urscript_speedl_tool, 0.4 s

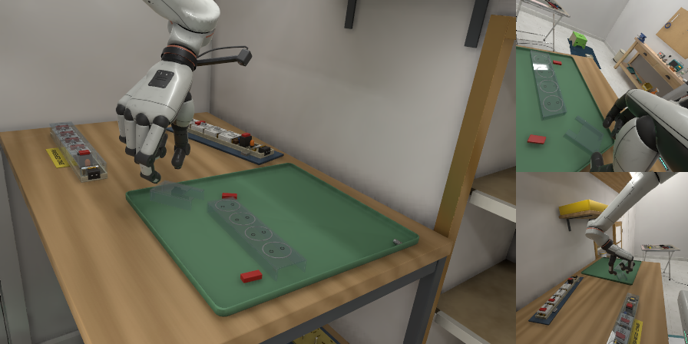R -142 314 723, 0 100 1, -34 1 -94, 33, tips 22 29 161, 22 105 163, 9 62 106, -14 57 94, -30 55 85. Camera 365, 3 38 92, 100 -8 0

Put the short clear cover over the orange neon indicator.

speedl(in_tool([0.002, 0.014, 0.020, 0.00, 0.00, 0.09]), a=5)
rq_move(193)
set_thumb([0.000, 0.000, 0.000])
set_index([0.000, 0.000, 0.000])
set_middle([0.000, 0.000, 0.000])
set_ring([0.000, 0.000, 0.000])
set_little([0.000, 0.000, 0.000])
